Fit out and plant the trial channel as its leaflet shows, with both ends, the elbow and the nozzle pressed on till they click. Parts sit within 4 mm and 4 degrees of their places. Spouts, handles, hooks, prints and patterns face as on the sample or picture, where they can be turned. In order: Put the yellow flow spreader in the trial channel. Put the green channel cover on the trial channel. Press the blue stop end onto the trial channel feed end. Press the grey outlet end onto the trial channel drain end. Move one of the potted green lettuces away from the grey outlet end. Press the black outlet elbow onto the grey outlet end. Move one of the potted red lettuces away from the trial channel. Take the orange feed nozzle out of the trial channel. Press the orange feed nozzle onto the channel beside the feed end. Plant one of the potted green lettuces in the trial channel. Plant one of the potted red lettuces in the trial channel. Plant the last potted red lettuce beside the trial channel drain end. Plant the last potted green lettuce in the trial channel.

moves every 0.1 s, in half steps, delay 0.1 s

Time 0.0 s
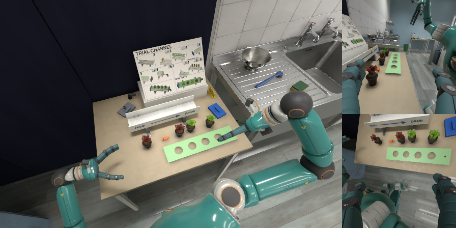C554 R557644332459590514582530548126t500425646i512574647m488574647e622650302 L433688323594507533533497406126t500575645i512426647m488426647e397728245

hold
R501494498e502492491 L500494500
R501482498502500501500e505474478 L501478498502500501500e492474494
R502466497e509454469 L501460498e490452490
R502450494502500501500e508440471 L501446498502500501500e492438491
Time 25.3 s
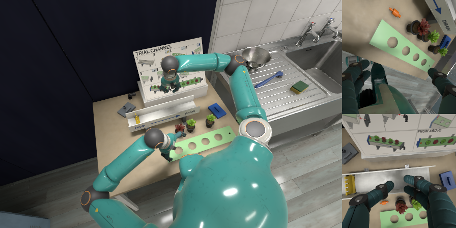C554 R495667414498594533596492527018t500482645i512517646m488517646e568626408 L501687341532590528555458572113t500566645i512435647m488436647e428665280

L532524528481468505500
L533528526482468503500
L531530525483470505500
L531532525483468505500
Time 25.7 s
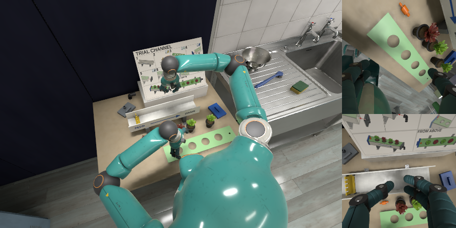C554 R495667414498594533596492527018t500482645i512517646m488517646e568626408 L508693347523595521536471589113t500566645i512435647m488436647e436664292

L531534525483468505500
L533536523483468505500
L531536522485468506500
L531538522487466507500
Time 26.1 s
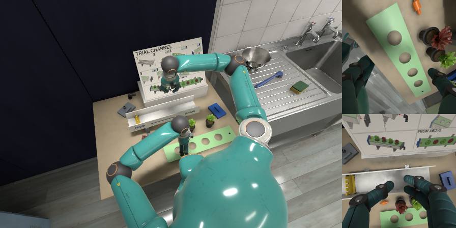C554 R495667414498594533596492527018t500482645i512517646m488517646e568626408 L514701352515598514514484598113t500566645i512435647m488436647e446664301

L533540523487466507500
L531542525487468507500
L531542525489468507500
L531542522491468508500
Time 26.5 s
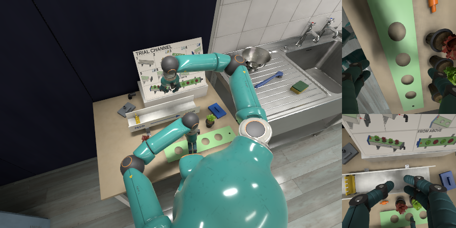C554 R495667414498594533596492527018t500482645i512517646m488517646e568626408 L521710357507600506490495599113t500566645i512435647m488436647e458665308

L529544521491468508500
L525542517492476507500
L517536514496484505500e535518507
L508520506499492502500
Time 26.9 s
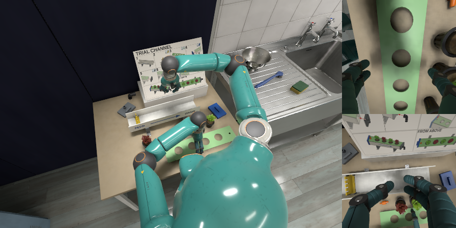C554 R495667414498594533596492528018t500482645i512517646m488517646e568626408 L526719361501600500470500595113t500566645i512435647m488436647e469667312

L502506501
hold
L500500500
L500504500
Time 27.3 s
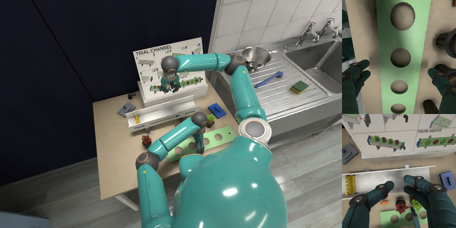C554 R495667414498594533596492528018t500482645i512517646m488517646e568626408 L527721362500600500468500595113t500566645i512435647m488436647e471669312

L496520502500498500500
L493536502500498503500
L494540501
L498532499500500500500
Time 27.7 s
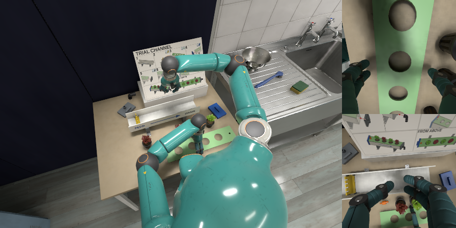C554 R495667414498594533596492528018t500482645i512517646m488517646e568626408 L526726362499600500467500594113t500566645i512435647m488435647e471671312

L500518500
hold
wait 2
Lt500489500i500508500m500508500
Lt500485500i500511500m500511500
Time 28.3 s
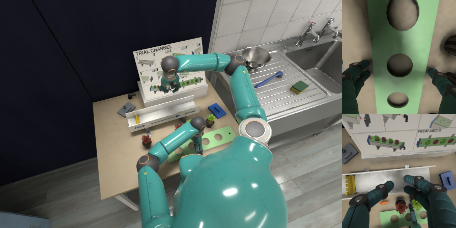C554 R495667414498594533596492528018t500482645i512517646m488517646e568626408 L526730362500600500467500594113t500566645i512435647m488435647e472672311

Lt500488500i500511500m500511500
Lt500504500i500499500m500499500
Lt500492502i500508501m500508501
Lt500477501i500518501m500518501
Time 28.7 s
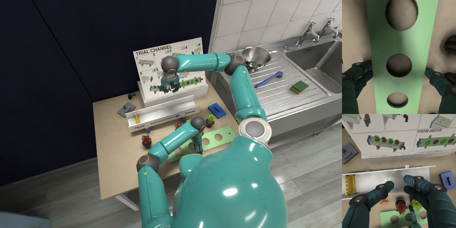C554 R495667414498594533596492528018t500482645i512517646m488517646e568626408 L526729362500600500467500594099t500558645i512442647m488443647e472673311

Lt500466498i500527500m500526500
hold
L500490500t500465496i500529499m500529499
L498470499t500465496
L494446495502502501500m500529498
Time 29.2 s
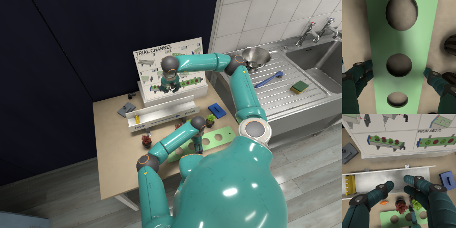C554 R495667414498594533596492528018t500482645i512517646m488517646e568626408 L526729362500600500467500594093t500555646i512445647m488445647e471672311

R500500500 L486426486502508504500i500530498e475454508
L476416476502512507500e464436510
L471412469504516508500e457422506
L461416469504520508500i500527499e450416498
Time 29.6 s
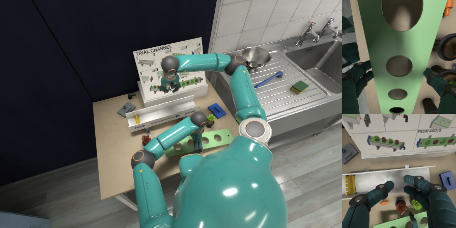C554 R495667414498594533596492528018t500482645i512517646m488517646e568626408 L523714359497600502471497596093t500556646i512446647m488445647e466663313

L448420472504520508500e445408489
L436432477502522507500t500464496i500524500e441424478
L426446484502524507500
L425460491503522505500t500466494i500520498m500523498
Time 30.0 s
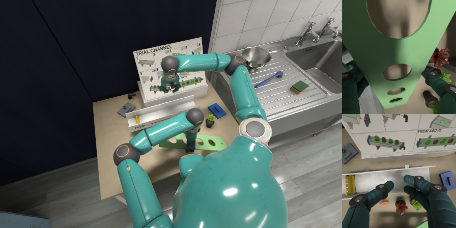C554 R495667414498594533596492528018t500482645i512517646m488517646e568626408 L512697353491599506487493599082t500552646i512454646m488452646e454645310

L438472497503518502500t500473497i500513500m500517500
L460484499502512501500t500481498i500506500m500511500
Lt500510501i500491501m500493501
L497500500t500521501i500485500m500484500
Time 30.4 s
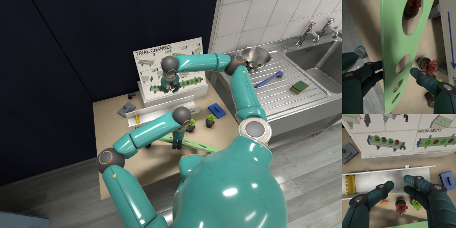C554 R495667414498594533596492528018t500482645i512517646m488517646e568626408 L499690352490599510501490599046t500529644i512466646m488466646e444641304

Lt500516501i500489500m500487500
Lm500493500
Lm500498500
L500500500
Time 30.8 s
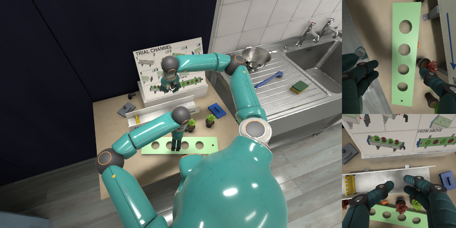C554 R495667414498594533596492528018t500482645i512517646m488517646e568626408 L499690352490599510501490600080t500549646i512452646m488452647e444641304

hold
hold
hold
hold
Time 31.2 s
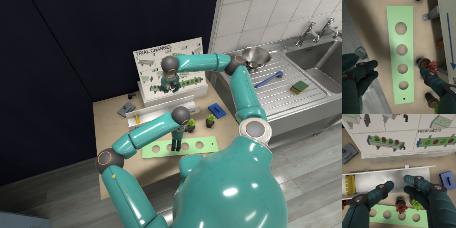C554 R495667414498594533596492528018t500482645i512517646m488517646e568626408 L499690352490599510501490600081t500550646i512452646m488451647e444641304

L497526507498498496500t500504500i500496500m500496500
L492554514496496492500t500512500i500488500m500488500
L488574518495492491500t500516500i500484500m500484500
L487584520493492492500
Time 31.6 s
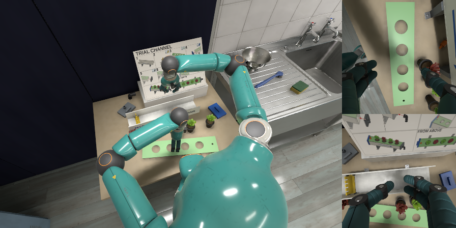C554 R495667414498594533596492528018t500482645i512517646m488517646e568626408 L498696353492599508499492600090t500554646i512447647m488447647e444645303

L485586522492492491500
L487580520493492492500
L492568514494494495500
L497552507497496498500
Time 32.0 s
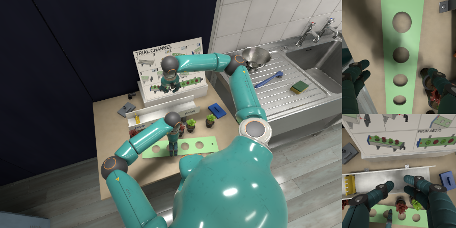C554 R495667414498594533596492528018t500482645i512517646m488517646e568626408 L495714358498600502492498600114t500566646i512435647m488435647e445655302

L499528504
hold
L498500499500500500500
hold
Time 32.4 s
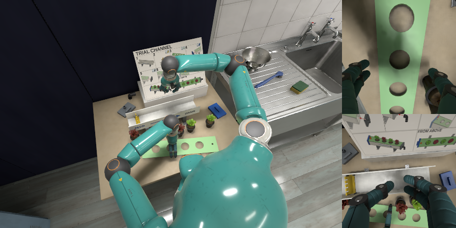C554 R495667414498594533596492528018t500482645i512517646m488517646e568626408 L494721359499600501491499600114t500567646i512435647m488435647e446659302

hold
hold
L502518501
L502536501
L500538500
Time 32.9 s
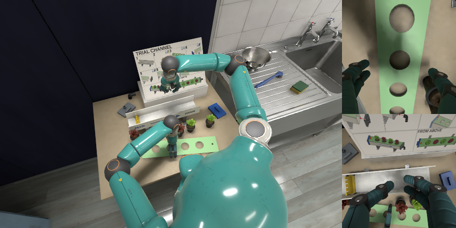C554 R495667414498594533596492528018t500482645i512517646m488517646e568626408 L494723359499600500491500600114t500567646i512435647m488435647e446660302

L499528502
L500516500
L500506500
hold
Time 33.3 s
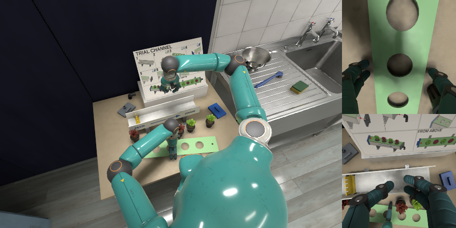C554 R495667414498594533596492528018t500482645i512517646m488517646e568626408 L494729359499600500491500600114t500567646i512435647m488435647e447663302

hold
Lt500491500i500508500m500507500
Lt500488500i500512500m500511500
Lt500489500i500512500m500511500
Lt500493500i500505500m500510500
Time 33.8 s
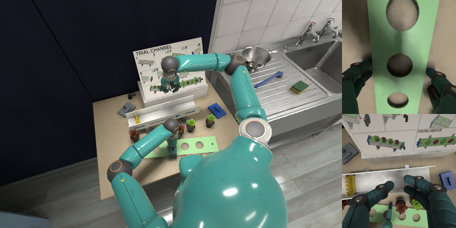C554 R495667414498594533596492528018t500482645i512517646m488517646e568626408 L494729359499600500491500600101t500560646i512442647m488441647e447663302

Lt500500501i500505501m500502501
Lt500485502i500515501m500512501
Lt500470500i500525500m500522501
Lt500466498i500527499m500525499
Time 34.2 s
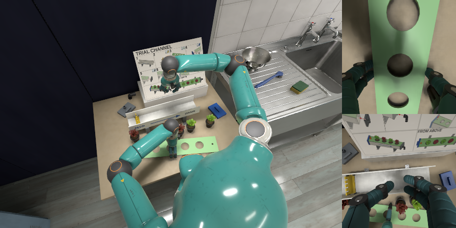C554 R495667414498594533596492528018t500482645i512517646m488517646e568626408 L494729359499600500491500600095t500558646i512446647m488446647e447663302

L500494500t500464497i500530498m500528498
L500480500t500464496i500531497
L500474500
L500484500
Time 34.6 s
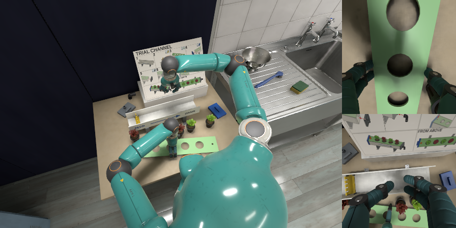C554 R495667414498594533596492528018t500482645i512517646m488517646e568626408 L494726359500600501491499600093t500557646i512446647m488446647e446662302

L500494500
L500498500
hold
L495502491
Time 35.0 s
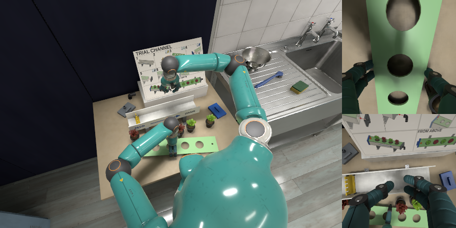C554 R495667414498594533596492528018t500482645i512517646m488517646e568626408 L494725359499600500491499600093t500557646i512447647m488447647e446661302

L484504475
L478508467
L480512471
L487514482
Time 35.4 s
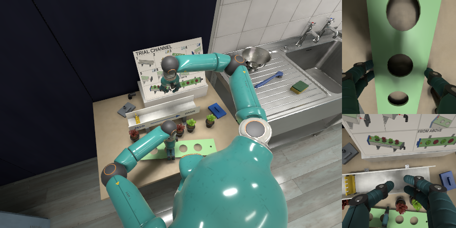C554 R495667414498594533596492528018t500482645i512517646m488517646e568626408 L491727354499600501490499600093t500557646i512447647m488447647e442662299

L495512493
L501506498
hold
L500500500
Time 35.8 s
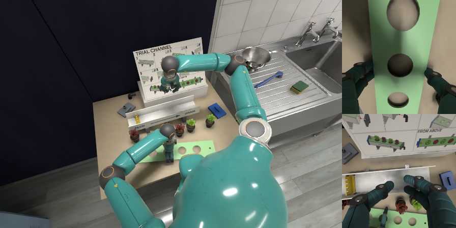C554 R495667414498594533596492528018t500482645i512517646m488517646e568626408 L490729352499600500491499600093t500557646i512447647m488447647e441663296

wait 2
L500500500t500481500i500515500m500514500
Lt500500501i500500501m500500501
Lt500501500i500498500m500498500
Lt500502500i500497500m500497500
Lt500503500i500497500m500497500
Lt500507500i500493500m500493500
Lt500507500i500492500m500492500
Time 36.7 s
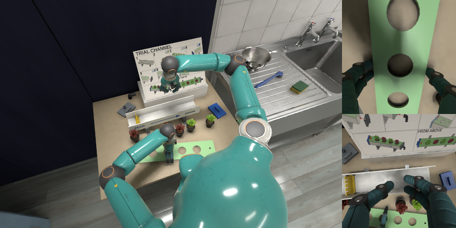C554 R495667414498594533596492528018t500482645i512517646m488517646e568626408 L489729352499600500491500600100t500561646i512443647m488443647e441663296

Lt500504500
hold
Lt500499500
L512498502
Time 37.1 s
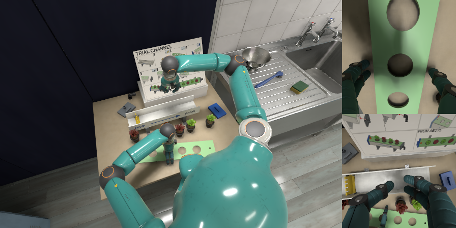C554 R495667414498594533596492528018t500482645i512517646m488517646e568626408 L490729352499600500491500600114t500567646i512436647m488436647e441663296

L533496503
L547498505
L552502506
L540504504
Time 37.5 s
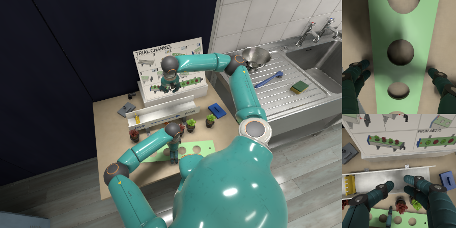C554 R495667414498594533596492528018t500482645i512517646m488517646e568626408 L497729353499600500491500600113t500566646i512436647m488436647e444664299

L519502502
hold
hold
hold
Lt500491500i500508500m500507500
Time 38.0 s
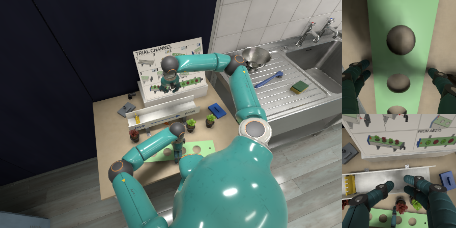C554 R495667414498594533596492528018t500482645i512517646m488517646e568626408 L501729353499600500491500600113t500566646i512436647m488436647e448664302

Lt500488500i500511500m500510500
Li500511500m500510500
Li500504500m500510500
Lt500493502i500508501m500506501
Lt500478501i500518501m500515501
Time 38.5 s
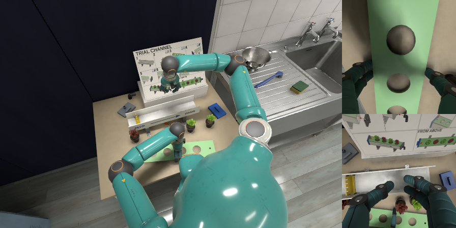C554 R495667414498594533596492528018t500482645i512517646m488517646e568626408 L501729353499600500491500600097t500558646i512444647m488444647e448664302

Lt500466499i500526500m500524501
Lm500524500
L498490499t500464496i500530498m500528498
L495470496
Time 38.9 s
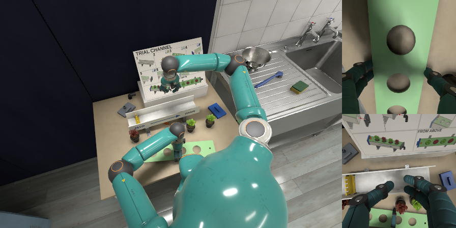C554 R495667414498594533596492528018t500482645i512517646m488517646e568626408 L501729353499600500491500600094t500556647i512445647m488445647e447664302

L478462485500508500500
L455470467500520500500
L435486453500530500500
L429500448498536499500
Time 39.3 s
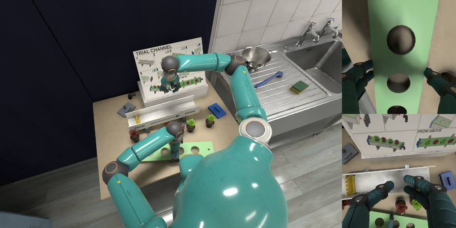C554 R495667414498594533596492528018t500482645i512517646m488517646e568626408 L496723350499600501498499600093t500556646i512446647m488446647e442660299

L428506445498538499500
L428508445500538500500
L430504444500538500500
L431498442497538500500
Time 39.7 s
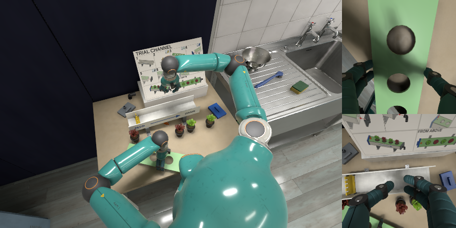C554 R495667414498594533596492528018t500482645i512517646m488517646e568626408 L480724338500600501525500597093t500556646i512446647m488446647e429658285

L432488441497536500500
L436480439498536499500
L440472437498538499500
L443464437500538500500
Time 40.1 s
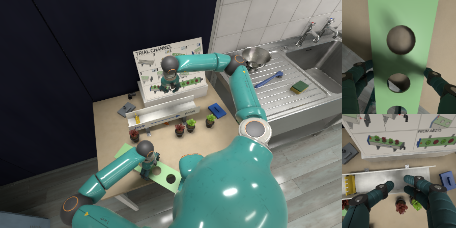C554 R495667414498594533596492528018t500482645i512517646m488517646e568626408 L466722325500600500551500586093t500556646i512446647m488446647e419654268

L446458439500538500500
L449454439498538499500
L453450440498538499500
L458446441500536500500
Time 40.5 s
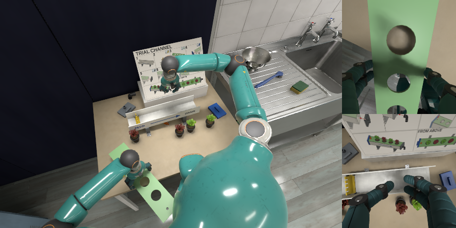C554 R495667414498594533596492528018t500482645i512517646m488517646e568626408 L454713311500600500573500568093t500556646i512446647m488446647e413645249

L459442439499536502500
L461442440497538500500
L461444443498538499500
L458444444498538499500
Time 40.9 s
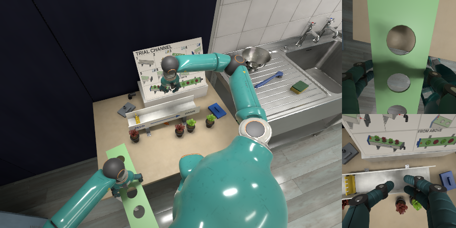C554 R495667414498594533596492528018t500482645i512517646m488517646e568626408 L445701298500600499589500545093t500556646i512446647m488446647e413635231

L458446444500538500500
L457450445500536500500
L459460452500532500500
L462472462500526500500
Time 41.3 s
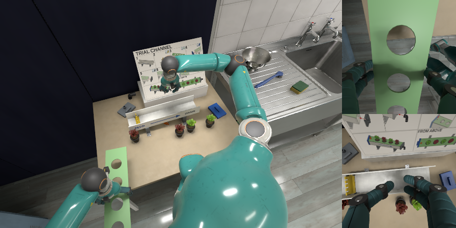C554 R495667414498594533596492528018t500482645i512517646m488517646e568626408 L436689285500600500598500519093t500556646i512446647m488446647e419626213

L473484476500518500500
hold
L498498499
hold
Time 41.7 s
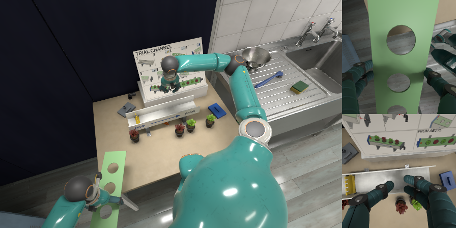C554 R495667414498594533596492528018t500482645i512517646m488517646e568626408 L430685280500600500600500505093t500556646i512446647m488446647e422624206

L500498500
B500500498
B501499492
B501498482
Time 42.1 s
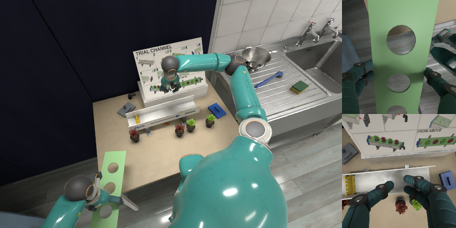C554 R495667414499594533596492527018t500482645i512517646m488517646e568626408 L430685280500600500600500505093t500556646i512446647m488446647e422624206

B502498472
B503497463
B504496455
B504495448
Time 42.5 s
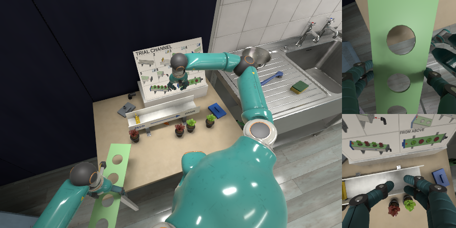C554 R508667419502594533598492518018t500482645i512517646m488517646e578626407 L431685292500600500600500495093t500556646i512446647m488446647e417624217

B504495441
B505494434
B505493428
B506493424
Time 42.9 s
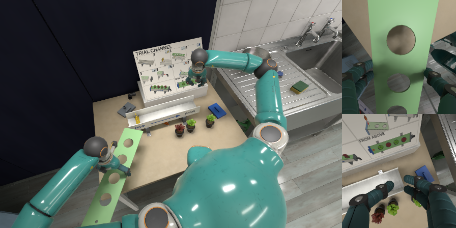C554 R535667425508594532600492500018t500482645i512517646m488517646e600626401 L435685315500600500597500477093t500556646i512446647m488446647e408624242

B506493422
B506493419
B506493419
B506493419
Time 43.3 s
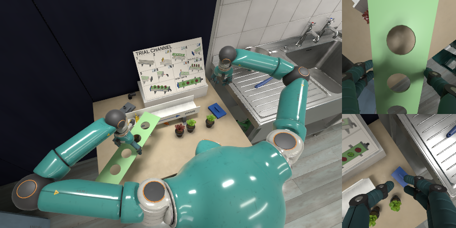C554 R570667426515594530597492476018t500482645i512517646m488517646e627626387 L447685342500600500589500455093t500556646i512446647m488446647e403624278

B505493420
B505493422
B506493426
B505494432
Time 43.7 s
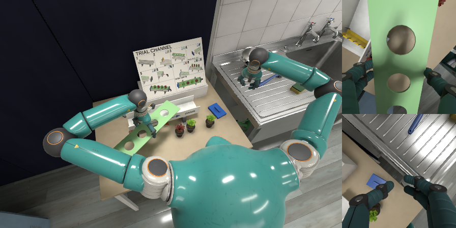C554 R605667418522594525588492454018t500482645i512517646m488517646e651626366 L465685366500600500576500435093t500556646i512446647m488446647e407624314

B505494437
B504495444
B504496452
B503496459
